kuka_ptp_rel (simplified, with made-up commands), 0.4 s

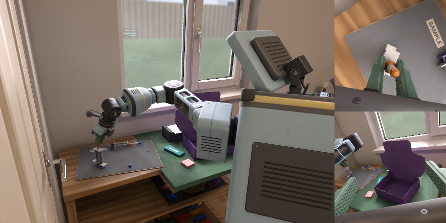R joints 69 17 -5 139 -99 78 5, 395 -65 1179, 28 96 -7, 96 -28 -4, 110. L joints 130 38 89 102 -76 -68 122, 101 788 945, 3 43 -90, 100 -6 0, 18. Torso joints 389. Base. Camera -729 179 1484, 89 28 -36, 31 -95 1

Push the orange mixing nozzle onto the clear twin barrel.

L: PTP_REL {A1 -0.49, A2 0.79, A3 1.06, A4 -1.10, A5 0.47, A6 0.72, A7 0.16}
L: GRIP(0.5)
